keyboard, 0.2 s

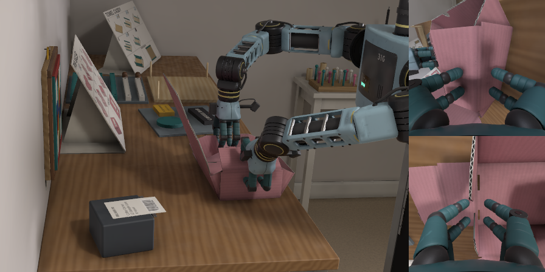R 93 606 1619, 0 100 0, 22 0 -98, 24, tips 19 -20 131, 19 20 131, -19 20 131, -19 -20 131. L 148 588 1396, -16 68 71, 15 73 -67, 41, tips 19 29 113, 19 -28 112, -19 -29 113, -19 28 113. Base. Camera 661, 2 34 94, 100 -6 0

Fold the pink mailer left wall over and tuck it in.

-
